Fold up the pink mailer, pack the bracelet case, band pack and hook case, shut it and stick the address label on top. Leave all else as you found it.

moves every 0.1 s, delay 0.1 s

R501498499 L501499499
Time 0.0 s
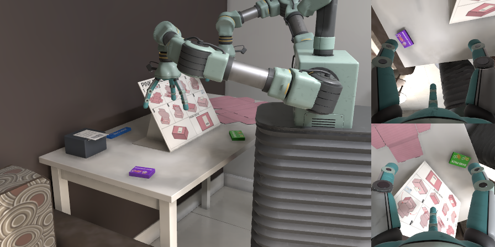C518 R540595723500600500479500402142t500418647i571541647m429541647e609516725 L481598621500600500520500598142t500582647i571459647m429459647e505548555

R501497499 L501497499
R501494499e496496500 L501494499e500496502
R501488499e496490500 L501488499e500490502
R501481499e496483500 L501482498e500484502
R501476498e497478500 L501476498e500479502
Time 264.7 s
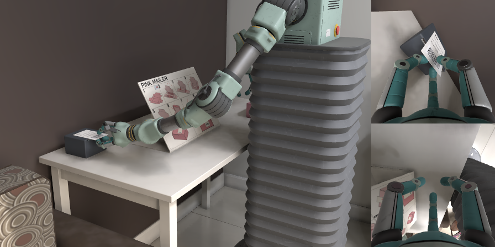C518 R560614728500600501557501418037t500473647i523513646m477513647e616570768 L417636639417526550478403513019t500516647i516491647m484491646e520585581

Lt500495500i496503500m504503500
Lt500495500i496503500m504502500
Lt500495500i495502500m504502500
Lt500495500i495502500m504502500
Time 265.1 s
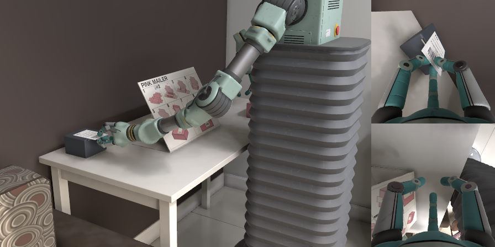C518 R560614728500600501557501418037t500473647i523513646m477513647e616570768 L417636639417526550478403513008t500510647i511494647m489494647e520585581

Lt500500499i495503500m504503500
Lt500501499i494504499m505503499
Lt500499499i496503499m504503499
Lt500493498i494503496m504503497
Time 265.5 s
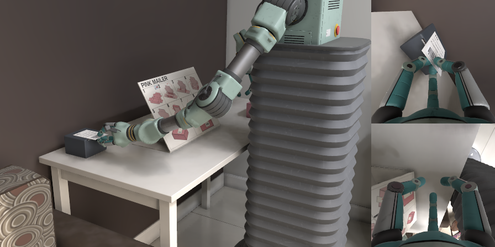C518 R560614728500600501557501418037t500473647i523513646m477513647e616570768 L417636639417526550478403513003t500510647i508495648m493495647e520585581

Lt500490496i490505493m508505494
Lt500488495i488507492m510507493
hold
L502498500t500490495
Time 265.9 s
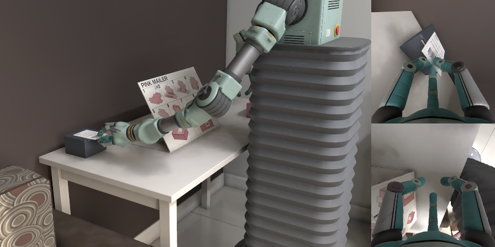C518 R560614728500600501557501418037t500473647i523513646m477513647e616570768 L417636639417526550478403513000t500508647i506496647m494495646e520585581

hold
L505495499
L508492497
L512488494
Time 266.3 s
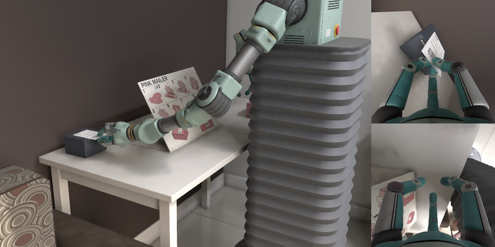C518 R560614728500600501557501418037t500473647i523513646m477513647e616570768 L417635639417526550478403513000t500507647i506495647m494495646e520585581

L516485492
L517479491
L517476492
L518472490
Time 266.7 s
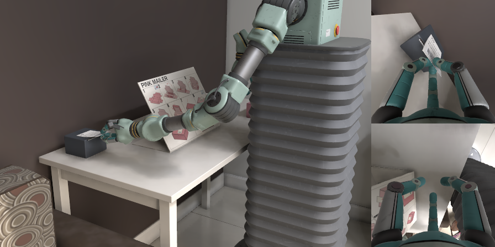C518 R560614728500600501557501418037t500473647i523513646m477513647e616570768 L421631637417526550477404513000t500507647i506496647m494495646e527589577

L521470488
L527470484
L534472480
L543477475
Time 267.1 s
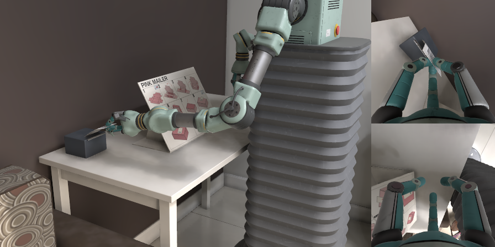C518 R560614729500600501557501418037t500473647i523513646m477513647e616570768 L427622633417526550477404514000t500507647i506496647m494495646e540594575

L549482471e547501470
L555488468e551496466
L557490467
L558490466
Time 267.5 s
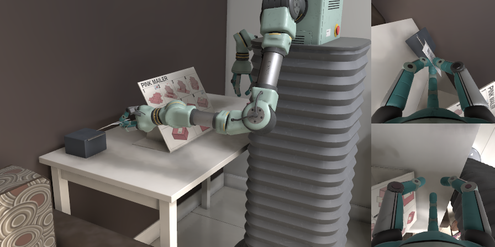C518 R560614728500600501557501418037t500473647i523513646m477513647e616570768 L443616623417527549477404514000t500507647i506496647m494495646e556596566

L558488467
L557485467
L557483467
L557480467
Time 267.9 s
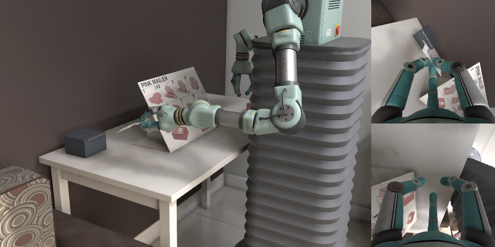C518 R560614728500600501557501418037t500473647i523513646m477513647e616570767 L462613612417526549477404514000t500507647i506496647m494496646e575591554

L554480469
L538485479
L519492489
hold
